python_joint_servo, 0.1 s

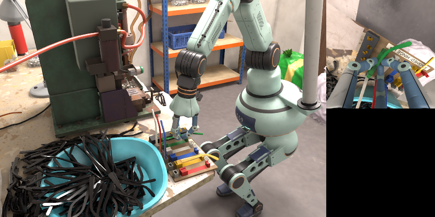R joints -27 19 96 -13 47 -55, 490 219 42, 13 0 -99, 1 100 0, 9, tips 0 -17 148, 9 5 146, -9 5 146. Torso joints 50. Base. Camera 848 926 593, -34 -80 -49, -92 40 -3
arm.servo_j([-0.469, 0.330, 1.675, -0.233, 0.814, -0.963])
arm.gripper.move(0.009)
arm.move_thumb(0.000, -0.017, 0.148)
arm.move_index(0.009, 0.005, 0.146)
arm.move_middle(-0.009, 0.005, 0.146)
torso.move(0.050)
base.move(0.000, 0.000, 0.000)

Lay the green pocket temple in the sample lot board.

arm.servo_j([-0.474, 0.338, 1.667, -0.243, 0.823, -0.954])
arm.gripper.move(0.006)
arm.move_thumb(0.000, -0.014, 0.147)
arm.move_index(0.010, 0.004, 0.146)
arm.move_middle(-0.010, 0.003, 0.146)
